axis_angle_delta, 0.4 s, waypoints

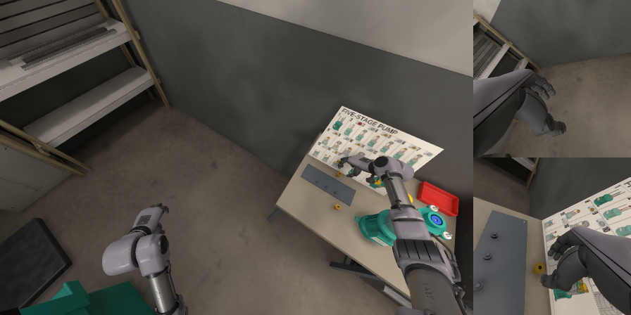R 484 -615 824, 0 0 -100, 96 26 0, 40, tips 15 19 124, 23 74 125, 5 74 125, -11 40 66, -27 37 60. L 346 262 915, -1 6 -100, -100 2 1, 59, tips 15 -10 125, 24 -84 126, 5 -84 125, -14 -85 122, -36 -84 109. Base. Camera 225 -9 1574, 48 -7 -87, -14 -99 0

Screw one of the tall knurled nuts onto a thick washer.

right position: -0.2 0.8 -3.0; gripper: 3.5; thumb: 0.0 0.3 0.0; index: 0.0 -0.3 0.0; middle: 0.0 -0.3 0.0; ring: 0.0 0.0 0.0; little: 0.0 0.0 0.0
left position: 0.0 0.0 0.0; gripper: 6.0; thumb: 0.0 0.0 0.0; index: 0.0 0.0 0.0; middle: 0.0 0.0 0.0; ring: 0.0 0.0 0.0; little: 0.0 0.0 0.0
base: 0.0 0.0 0.0
